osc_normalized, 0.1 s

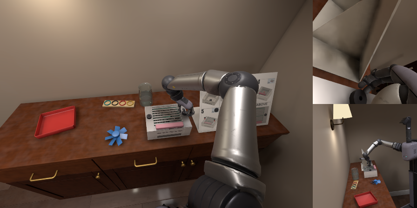R 411 -423 955, 0 0 -100, -84 -54 0, 35, tips 13 15 104, 20 63 105, 5 64 106, -8 34 56. Base. Head -33 46. Camera 118 -47 1486, 58 -38 -72, -55 -83 0

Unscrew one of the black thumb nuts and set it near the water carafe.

[0.000, 0.000, 0.000, 0.000, 0.000, 0.000, 0.16, 0.000, 0.010, -0.001, -0.001, -0.018, -0.001, 0.000, -0.016, -0.003, 0.000, 0.000, 0.000, 0.000, 0.000, 0.000, 0.000, 0.000]
